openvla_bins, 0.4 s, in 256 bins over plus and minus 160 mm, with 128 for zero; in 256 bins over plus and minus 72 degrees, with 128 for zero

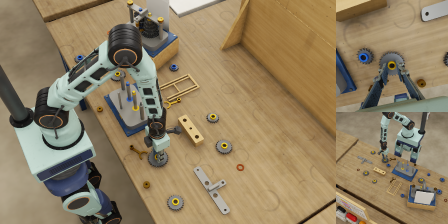R -42 182 1427, -1 58 82, 49 71 -50, 26. Base. Camera 1301, 0 -58 -81

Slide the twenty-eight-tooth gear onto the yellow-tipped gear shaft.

117 72 100 127 126 126 0 128 128 128
